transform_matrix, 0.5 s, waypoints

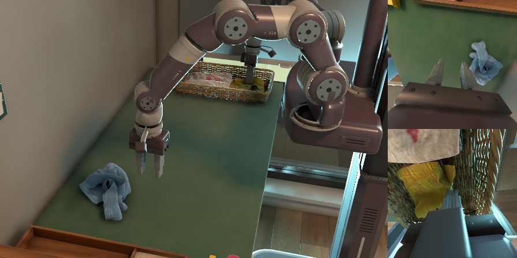R 320 -604 816, 0 13 -99, 0 -99 -13, 4. L 470 321 962, 0 0 -100, 100 -9 0, 39. Base. Camera 127 1312 1744, 19 -83 -53, -97 -24 2
right matrix: 1.000 0.001 0.001 0.320 0.001 -0.992 0.129 -0.604 0.001 -0.129 -0.992 0.816; gripper: 0.004
left matrix: 0.090 0.996 0.000 0.470 0.996 -0.090 -0.001 0.321 -0.001 0.000 -1.000 0.962; gripper: 0.039
base: 0.000 0.000 0.000

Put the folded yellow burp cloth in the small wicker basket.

right matrix: 1.000 0.000 0.001 0.320 0.000 -0.992 0.128 -0.605 0.001 -0.128 -0.992 0.816; gripper: 0.034
left matrix: 0.090 0.996 0.000 0.470 0.996 -0.090 -0.003 0.321 -0.003 0.000 -1.000 0.962
